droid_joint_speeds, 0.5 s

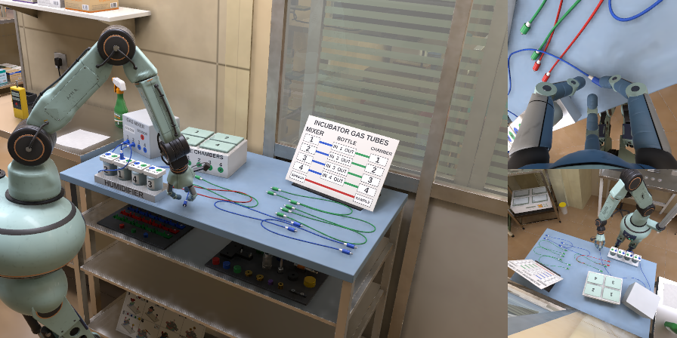R joints 35 32 123 72 30 44, 420 -165 47, 38 27 -89, -73 -50 -46, 26, tips 0 -21 146, 18 10 147, -18 11 147. Torso joints 314. Base. Camera -603 -1427 897, 67 62 -42, 69 -72 5

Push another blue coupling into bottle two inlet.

[0.01, -0.03, -0.10, -0.42, 0.17, -0.19, 0.82, 0.000, 0.000, 0.000, 0.000, 0.000, 0.000, 0.000, 0.000, 0.000, 0.000, 0.000, 0.000, 0.000]
